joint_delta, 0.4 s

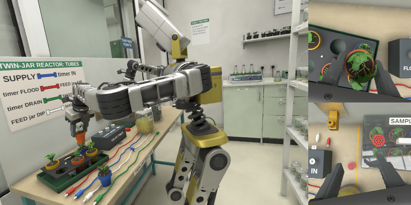R joints 95 95 -74 135 -96 90 54, 347 -373 247, 41 -11 -91, -26 -97 0, 59. L joints 84 25 -83 88 -104 71 23, 544 29 158, 31 -28 -91, -65 -76 1, 49. Torso joints 439. Base. Camera 268 776 408, -10 -97 -21, -99 13 -10

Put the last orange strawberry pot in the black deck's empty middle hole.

L484477498370494472458497 B500500500
